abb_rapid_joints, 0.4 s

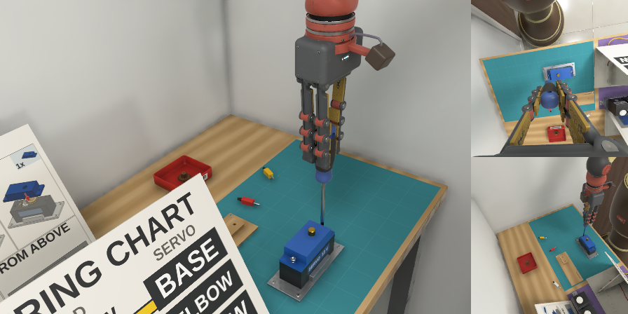R joints 2 1 35 106 0 38 10, 485 -12 218, -1 -1 -100, 20 98 -1, 31. Torso joints 269. Camera 238 565 613, 49 -68 -55, -83 -56 -5
MoveAbsJ [1.5,1.4,34.9,106.2,-0.5,38.3,10.3], vmax, fine, tool0;
g_MoveTo 30.5;
Set_torso [268.8];

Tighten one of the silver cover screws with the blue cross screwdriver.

MoveAbsJ [2.1,1.1,35.2,106.5,0.4,37.2,63.4], vmax, fine, tool0;
g_MoveTo 21.5;
